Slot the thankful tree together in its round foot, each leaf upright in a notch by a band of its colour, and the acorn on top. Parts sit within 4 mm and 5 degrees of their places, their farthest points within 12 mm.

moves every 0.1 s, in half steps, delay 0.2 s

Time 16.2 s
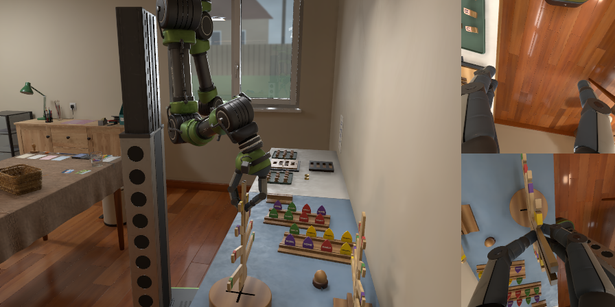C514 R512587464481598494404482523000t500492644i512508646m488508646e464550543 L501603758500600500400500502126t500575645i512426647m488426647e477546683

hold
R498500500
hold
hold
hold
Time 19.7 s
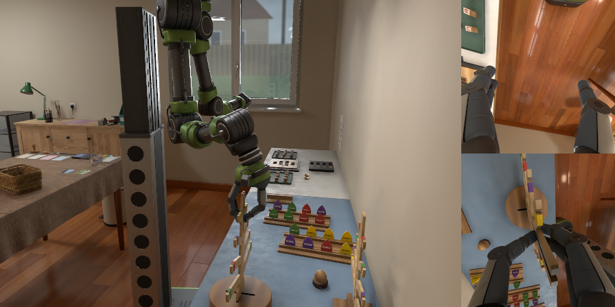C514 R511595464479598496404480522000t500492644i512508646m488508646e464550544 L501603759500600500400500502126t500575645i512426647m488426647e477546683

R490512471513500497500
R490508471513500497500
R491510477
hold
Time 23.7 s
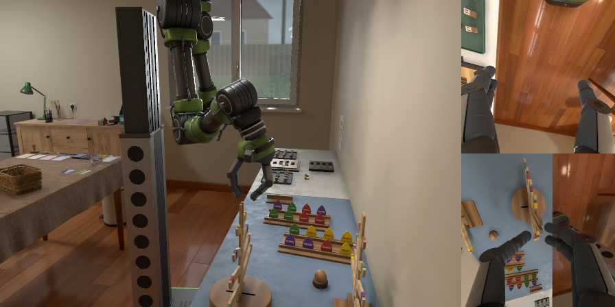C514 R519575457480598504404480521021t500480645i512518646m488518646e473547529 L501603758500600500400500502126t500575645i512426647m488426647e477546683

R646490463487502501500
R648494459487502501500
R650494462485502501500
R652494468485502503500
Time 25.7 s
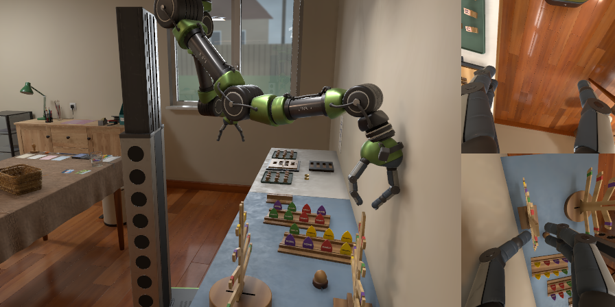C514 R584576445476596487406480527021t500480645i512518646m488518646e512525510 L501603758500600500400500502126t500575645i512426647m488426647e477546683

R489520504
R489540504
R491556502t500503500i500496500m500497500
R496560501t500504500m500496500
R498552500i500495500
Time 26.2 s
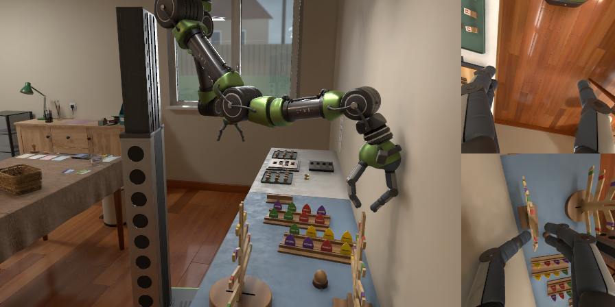C514 R583580446477596487406481527021t500480645i512518646m488518646e511527511 L501603758500600500400500502126t500575645i512426647m488426647e477546683

R498534500t500504500i500495500m500496500
Rt500504500i500495500m500496500
Ri500495500m500496500
Rt500504500i500495500m500496500
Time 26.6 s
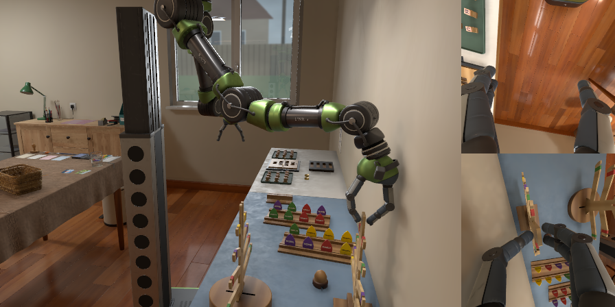C514 R583588446477596487406481527010t500486645i512512647m488513646e511527511 L501603758500600500400500502126t500575645i512426647m488426647e477546683

Rt500504500i500495500m500496500
Ri500495500m500496500
Rt500499500i500500499m500496500
R498498500t500506497i500494497m500496498
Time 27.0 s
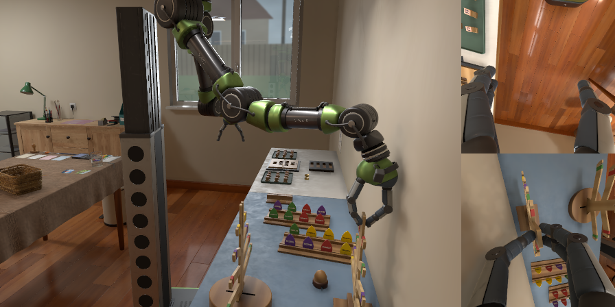C514 R583588446477596487406481527004t500488645i512509647m488510646e511527511 L501603758500600500400500502126t500575645i512426647m488426647e477546683

R498490500t500520490i500484492m500487493
R498478500t500531481i500476487m500478488
R498464500t500531479i500474485m500476486
R498456502t500530480
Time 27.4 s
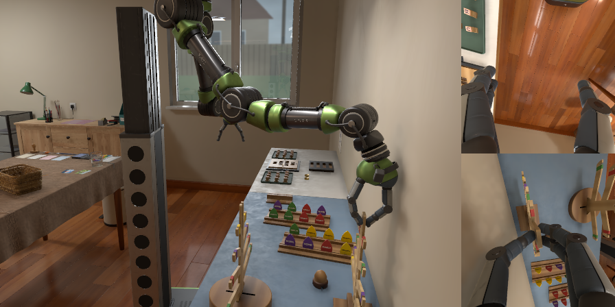C514 R583587445477596487406481527000t500491644i512507646m488508646e511527511 L501603758500600500400500502126t500575645i512426647m488426647e477546683

R496456507t500529481
R497460516i500473485
R496466536
R493468558
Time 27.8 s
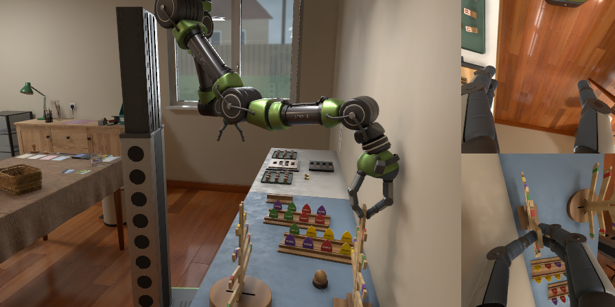C514 R583582446477596487406481527000t500491644i512508646m488508646e510527511 L501603758500600500400500502126t500575645i512426647m488426647e477546683

R493470589500498500500
R491468613500494500500
R495466634500484500500
R499464643500476500500
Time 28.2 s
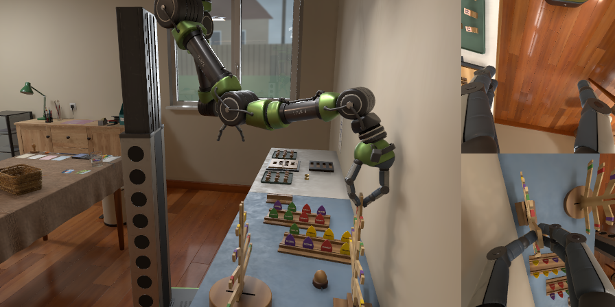C514 R582577457477596486405481526000t500491644i512507646m488508646e507532518 L501603758500600500400500502126t500575645i512426647m488426647e477546683

R504464648500468500500
R508462647500464500500
R511460646502462500500
R512460640502464500500
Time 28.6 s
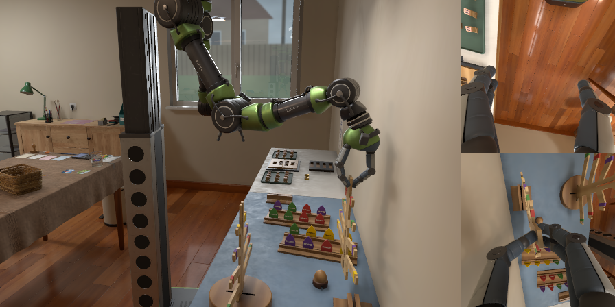C514 R583571479480596482402482513000t500491644i512507646m488508646e502538528 L501603758500600500400500502126t500575645i512426647m488426647e477546683

R511462625502468500500
R509470608502474500500
R505476581502482500500
R502484556
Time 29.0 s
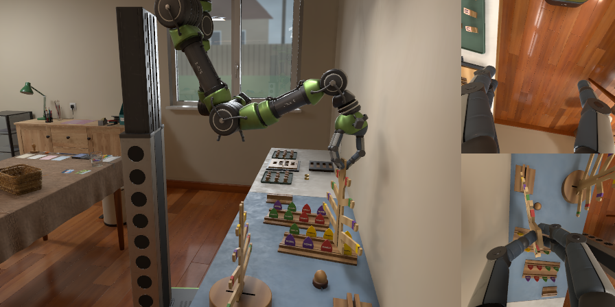C514 R585566500483596479402482495000t500491644i512507646m488508646e500541536 L501603759500600500400500502126t500575645i512426647m488426647e477546683

R499490533
R499494514500498500500
Rt500528482m500475485
hold
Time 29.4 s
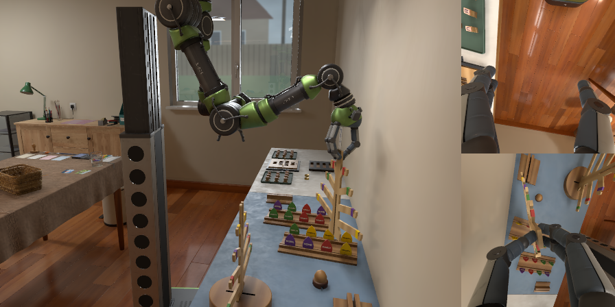C514 R585564507484596479402482490000t500491644i512507646m488508646e500541538 L501603759500600500400500502126t500575645i512426647m488426647e477546683

hold
B500498499
B498494497
B496487493
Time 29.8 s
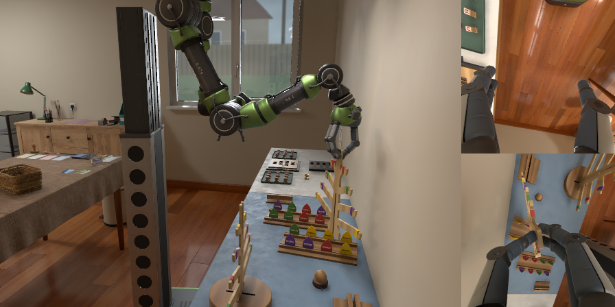C514 R585564507484596479402482490000t500491644i512507646m488508646e500541538 L502603758500600500400500502126t500575645i512426647m488426647e477546683

B494479489
B492471485
B490464481
B488457477
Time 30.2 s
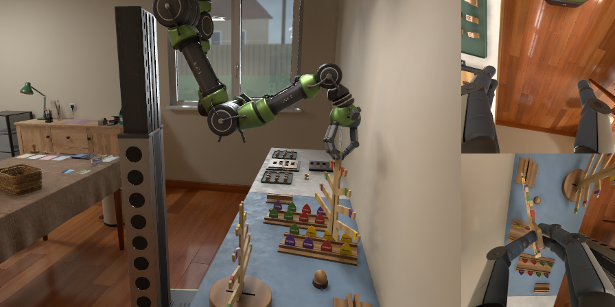C514 R580563496483596479402481493000t500491644i512507646m488508646e496541529 L504603750500600500400500505126t500575645i512426647m488426647e476546674

B486451474
B484447472
B483442469
B482438466
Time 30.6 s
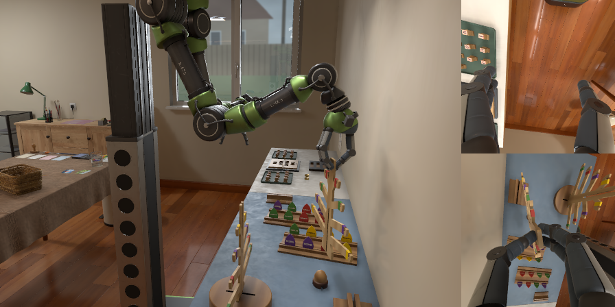C514 R566564467482596480402481500000t500491644i512507646m488508646e484541506 L508603725500600500401500512126t500575645i512426647m488426647e475546652

B480434464
B479431463
B478429462
B478427461
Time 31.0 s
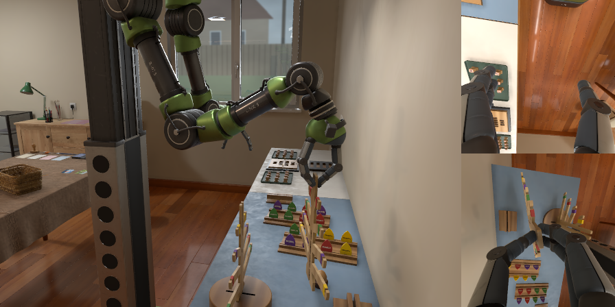C514 R546564434480596482402481508000t500491644i512507646m488508646e465541476 L511603697500600500402500520126t500575645i512426647m488426647e471546623

B478427460
B478427460
B478428461
B478429462
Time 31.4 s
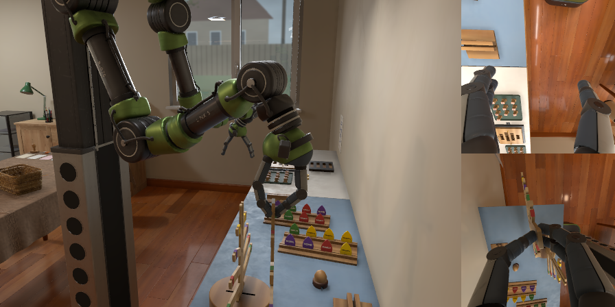C514 R512564389478596485404482521000t500491644i512507646m488508646e441541445 L510603654500600500405500533126t500575645i512426647m488426647e463546590

B480432464
B481435465
B482439467
B483443469
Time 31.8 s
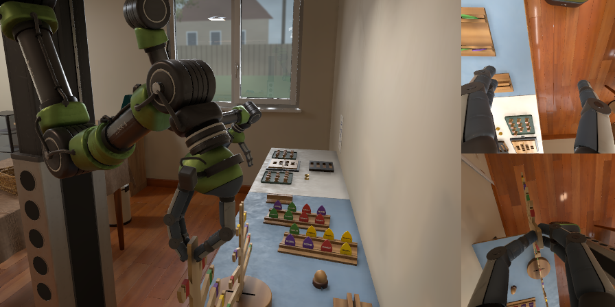C514 R483564358477596487406482529000t500491644i512507646m488508646e414541418 L506603622500600500409500541126t500575645i512426647m488426647e452546560

B485449473
B487455476
Rt500528483i500473484m500475485 B488461479
B490467482
